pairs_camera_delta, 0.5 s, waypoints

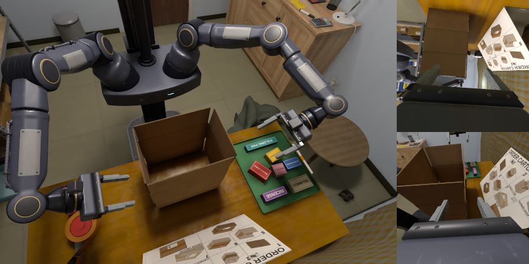R -205 169 608, 78 3 63, 36 81 -47, 70. L 246 31 730, -84 49 21, 35 81 -47, 110. Base. Camera 918, 7 -52 -85

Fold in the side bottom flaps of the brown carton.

R: position x=+3 y=+2 z=+0 | L: position x=-8 y=+6 z=-2 rotation rx=+0.2 ry=-0.1 rz=+0.0
